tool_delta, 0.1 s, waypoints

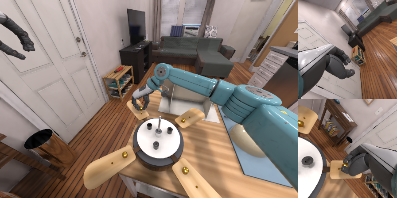R -41 366 379, 0 100 0, -100 0 5, 12, tips 15 34 124, 21 60 126, 4 60 125. L -388 77 333, -1 94 34, 5 34 -94, 26, tips 15 -26 124, 21 -68 125, 5 -68 125. Base. Head 0 39. Camera 543, 0 63 78, 100 0 0

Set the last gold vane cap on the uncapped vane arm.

R500500504500500500488t499509498i499492497m500496498 L500500500499500500499t500500500i500499500m500501500 B500500500 E496505
